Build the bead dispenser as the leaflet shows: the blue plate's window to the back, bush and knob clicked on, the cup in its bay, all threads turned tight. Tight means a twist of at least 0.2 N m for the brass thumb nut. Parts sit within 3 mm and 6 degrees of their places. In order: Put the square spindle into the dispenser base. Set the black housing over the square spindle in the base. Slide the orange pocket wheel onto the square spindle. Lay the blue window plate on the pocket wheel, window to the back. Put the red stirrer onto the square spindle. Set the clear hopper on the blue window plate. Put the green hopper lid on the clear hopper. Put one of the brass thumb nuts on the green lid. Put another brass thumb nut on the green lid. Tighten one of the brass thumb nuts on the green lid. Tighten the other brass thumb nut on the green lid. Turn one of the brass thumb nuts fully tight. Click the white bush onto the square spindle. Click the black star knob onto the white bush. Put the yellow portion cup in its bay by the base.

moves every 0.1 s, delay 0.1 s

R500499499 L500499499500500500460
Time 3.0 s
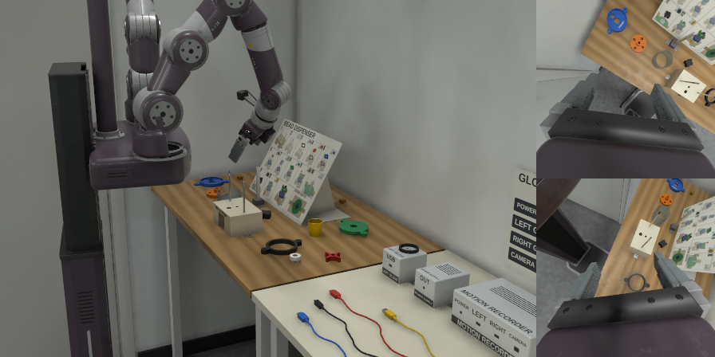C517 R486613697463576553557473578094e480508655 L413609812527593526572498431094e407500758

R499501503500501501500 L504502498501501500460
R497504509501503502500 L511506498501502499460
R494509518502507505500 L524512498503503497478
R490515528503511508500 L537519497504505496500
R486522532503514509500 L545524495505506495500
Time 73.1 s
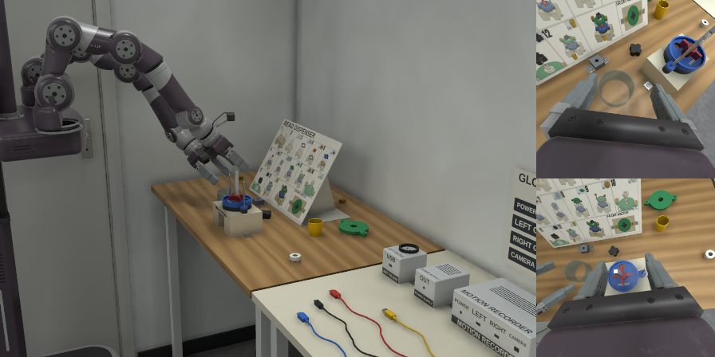C517 R482638746563572530544499410066e402544719 L463667798571564472464499407094e383572807

R510507448502494498500 L498511505501494499500
R510510448502494497500 L498506503500496499500
R510510448501494497500
R510510448501494497500
R509510449502494498500 L499499500
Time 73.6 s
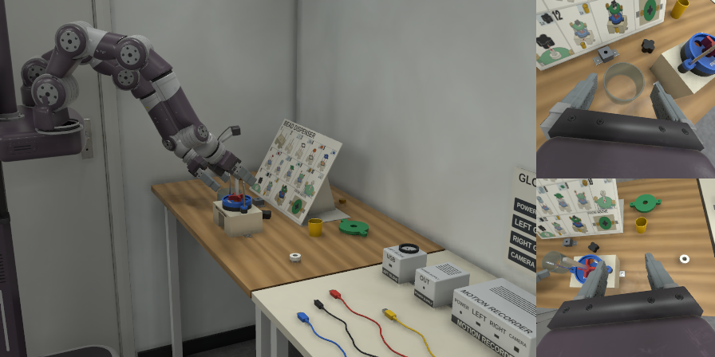C517 R488643718562568540555500416066e412547700 L463673800574564480474500403094e382577806

R508509453501494498500
R507507461501495498500
R505505472501497498500
R502502482
R500501491
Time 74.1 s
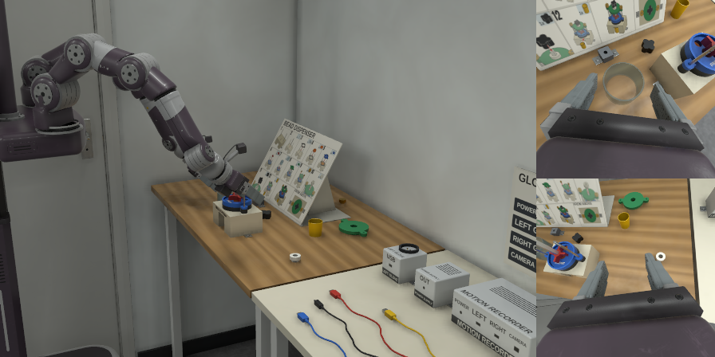C517 R492648695559565548563501422066e417556683 L463673800574564480474500403094e382577806

hold
R499499500
hold
hold
R498498501500499500500
hold
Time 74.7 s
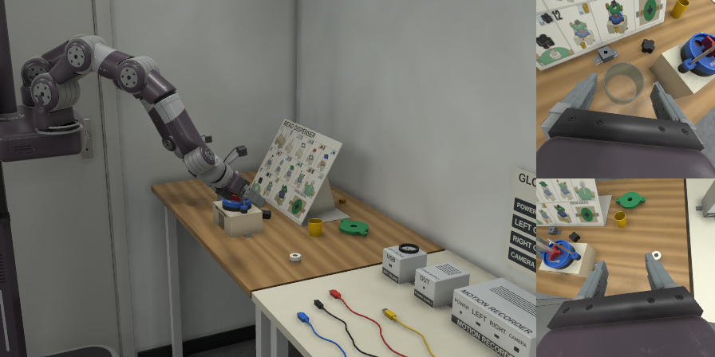C517 R493648692559564548563500422066e417558681 L463673800574564480474500403094e382577806

hold
R499499501
hold
L499499501
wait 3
L505501499
L511504498
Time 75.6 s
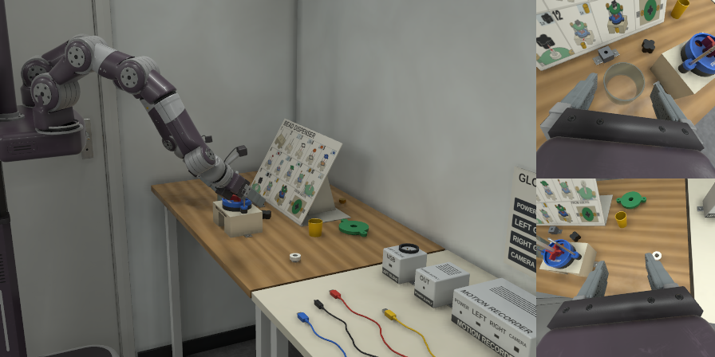C517 R493648693559564549564500423066e418558681 L463673801574564480474500403094e382578806

L514512497
L515519497501500500500
L509521499
L502519500500500500500
L499514501
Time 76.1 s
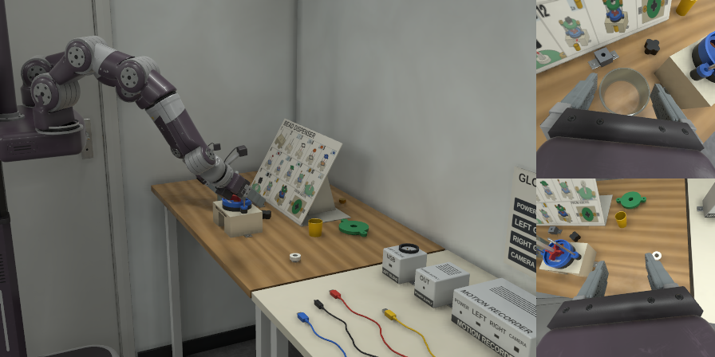C517 R493648693559565549563500423066e418558681 L470680799574564480474500404094e385588805

L498508501
L498503500
hold
hold
hold
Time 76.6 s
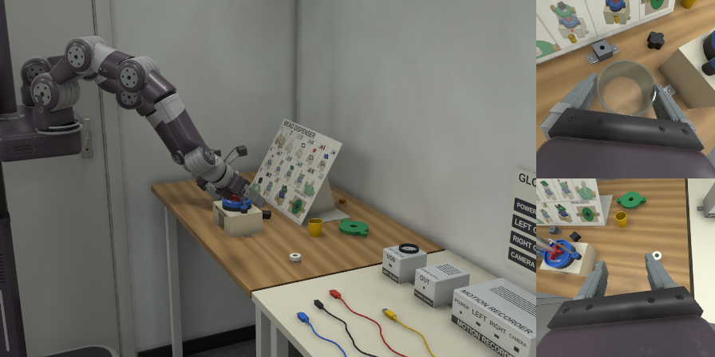C517 R493648693559564549564500423066e418558681 L470685799574564480474500403094e384593805

hold
L499499501500500500460
L499499501500500500460
L498499501500500500460
L497501500500500500490
L498496500500500500490
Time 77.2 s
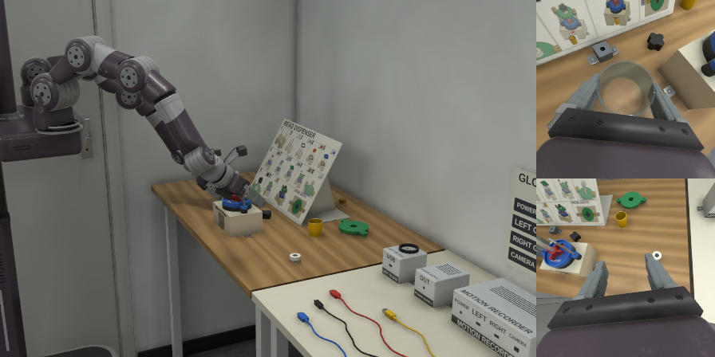C517 R493648693559564549564500423066e418558681 L470684799574564480474500403085e385593805

L498488499500500500490
L500473496500501500500
L500458489500502500500
L502449483500504500500
L503447480500505500500
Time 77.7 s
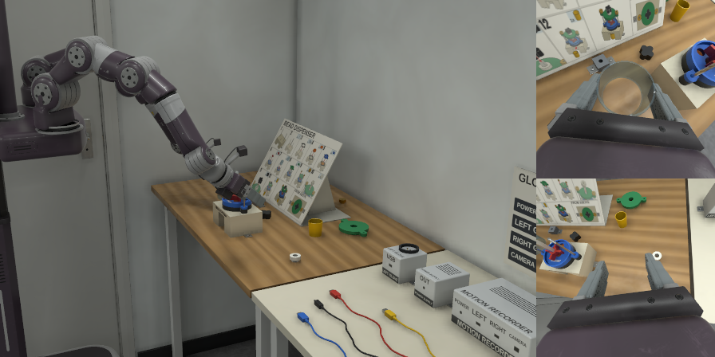C517 R493648693559564549564500423066e418558681 L471672796574564479472500404085e385582804

L503446479500505501500
L503445478500505501500
L503448479500505500500
L503453479499505500500
L504461477499505500500
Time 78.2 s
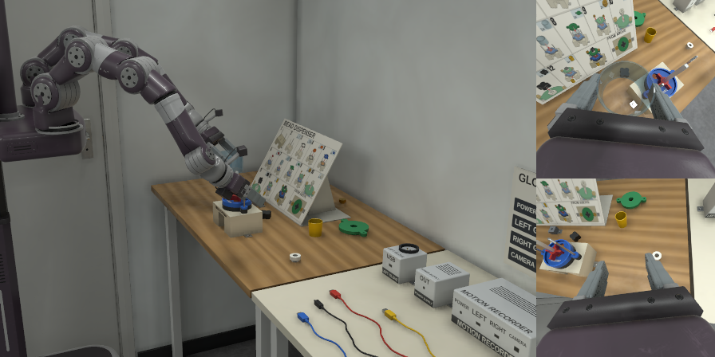C517 R493648693559564549564500423066e418558681 L473644785572564473464500407085e384557799

L504471471500506500500
L506480462500508500500
L508486453500511500500
L508492452500511499500
L507497457499509499500
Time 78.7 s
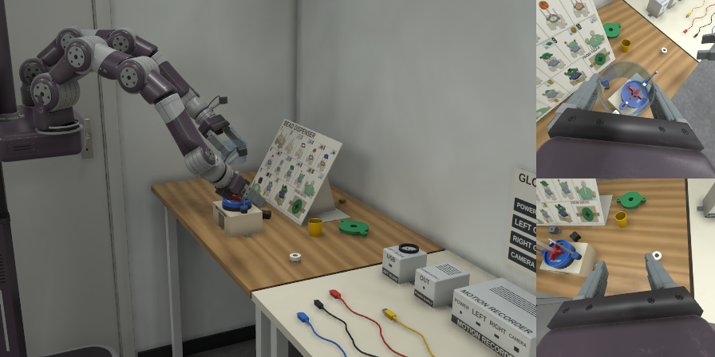C517 R493648693559565549563500423066e418558681 L477632765566565463451500413085e386548791

L504504468499507499500
L502513480500505499500
L500526490
L499539497
L499544500499500500500
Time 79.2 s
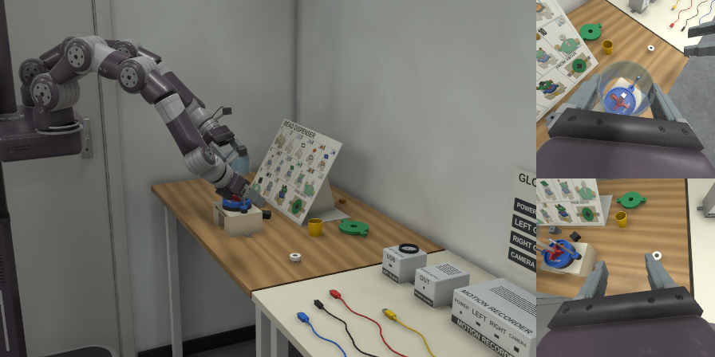C517 R493648693559564549564500423066e417558682 L479641752563564457443500418085e389557784

L498541501
L498530502
L498519502
L498510502
hold
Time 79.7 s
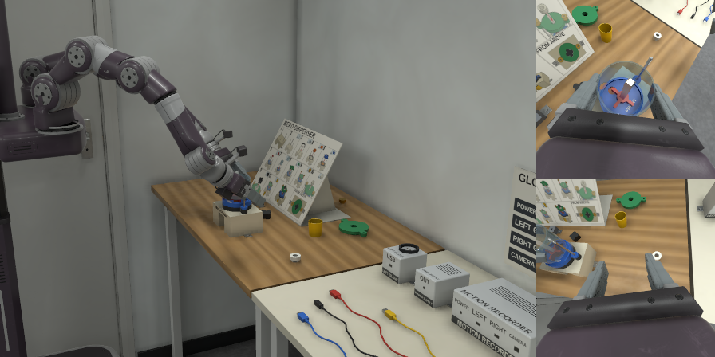C517 R493648693559564549564500423066e417558682 L479658752563564456443500418085e391574784

hold
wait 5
L497499500
L496499500
L497500500
L498501500
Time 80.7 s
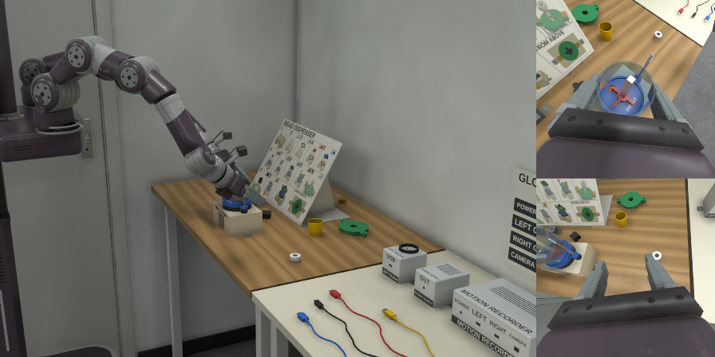C517 R493648693559564549564500423066e417558681 L479659752563564456443500418085e391575784

L498503500
L498503500
L498503501
L499503501
L498503501
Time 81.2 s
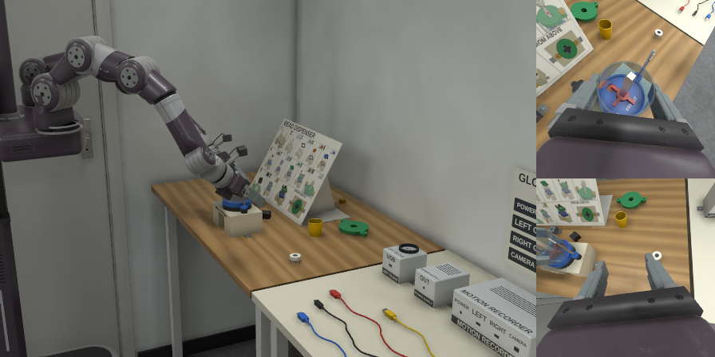C517 R493648693559564549564500423066e417558681 L478661752563564456443500418085e391577784

L498502500
L498500500
hold
hold
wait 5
L497499501
